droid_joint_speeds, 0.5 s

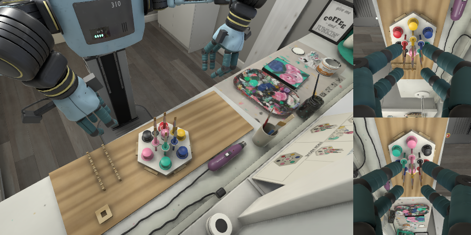R joints 107 46 -86 87 -67 96 46, 504 -179 360, 0 26 -97, -100 0 0, 24, tips 19 -20 131, 19 20 131, -19 20 131, -19 -20 131. L joints 105 47 -83 88 -69 98 46, 500 182 362, 0 -26 -97, 100 0 0, 24, tips 19 20 131, 19 -20 131, -19 -20 131, -19 20 131. Torso joints 691. Base. Camera 789 -194 720, -44 38 -81, 57 82 7

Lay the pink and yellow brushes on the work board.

[-0.05, 0.01, 0.01, 0.02, -0.03, -0.02, -0.02, 0.78, 0.000, 0.000, 0.000, 0.000, 0.000, 0.000, 0.000, 0.000, 0.000, 0.000, 0.000, 0.000, -0.04, 0.02, 0.00, 0.03, -0.03, -0.03, 0.00, 0.78, 0.000, 0.000, 0.000, 0.000, 0.000, 0.000, 0.000, 0.000, 0.000, 0.000, 0.000, 0.000, -0.056, 0.000, 0.000, 0.000]
